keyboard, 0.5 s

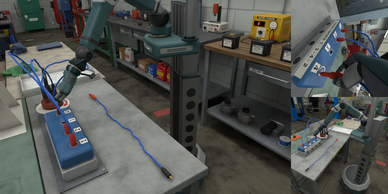R -408 422 839, -69 73 2, 5 9 -99, 6, tips 14 31 124, 17 60 125, 7 45 62. Base. Camera 1414, -2 45 89, 100 5 0

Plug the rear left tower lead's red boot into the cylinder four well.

> r2 x6 thumb 1 0 -1
